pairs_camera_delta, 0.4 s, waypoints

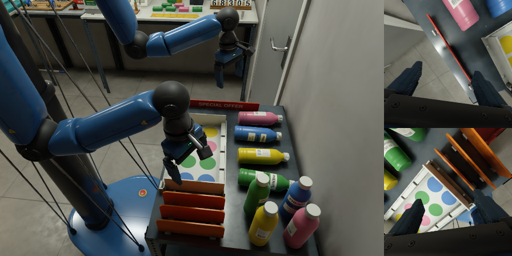R -5 100 626, 16 70 70, -66 60 -45, 94. L 147 -192 920, 14 71 68, -77 51 -38, 94. Base. Camera 1517, -2 -71 -70

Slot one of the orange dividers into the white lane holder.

R: position x=-1 y=+0 z=-1 rotation rx=+0.0 ry=+0.1 rz=-0.1 | L: position x=-1 y=+0 z=-1 rotation rx=+0.0 ry=+0.1 rz=-0.1 | base forward=+27 left=+18 turn_left=-1.7
